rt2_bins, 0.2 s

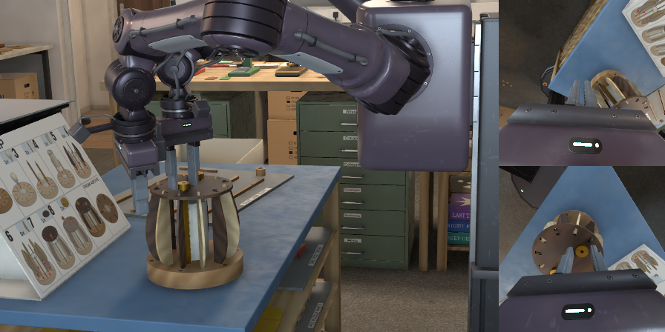R 456 55 193, 0 0 -100, 64 76 0, 33. L 468 234 199, 6 -19 -98, 55 -81 19, 8. Base. Camera -27 1445 574, 24 -94 -24, -97 -24 -4

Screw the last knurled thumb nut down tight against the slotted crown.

0 128 128 128 128 128 128 216 128 128 128 128 128 128 234 128 128 128
